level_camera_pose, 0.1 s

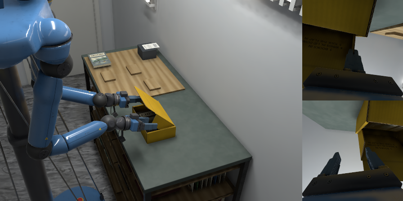R 5 1029 1218, 85 33 40, -49 25 84, 72. L -58 1064 1466, 91 22 36, -37 2 93, 2. Base. Camera 1189, 0 59 81, 100 -1 0
R501757554585533540451525584072 L485766617591522536463502593002 B500500500

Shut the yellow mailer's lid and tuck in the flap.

R503753553582539542445536575072 L485766617591523536463502593000
